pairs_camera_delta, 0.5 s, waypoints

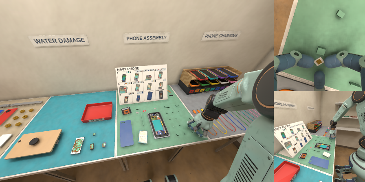R 378 254 588, -1 77 63, -6 -63 77, 20, tips 0 -18 132, 15 9 133, -15 9 132. Base. Camera 576, 0 -77 -64

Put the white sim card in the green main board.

position x=+0 y=+6 z=+5 grip=-2 thumb thumb_x=+0 thumb_y=+3 thumb_z=+0 index index_x=-2 index_y=-1 index_z=+0 middle middle_x=+2 middle_y=-1 middle_z=+1 | base forward=+0 left=+0 turn_left=+0.0
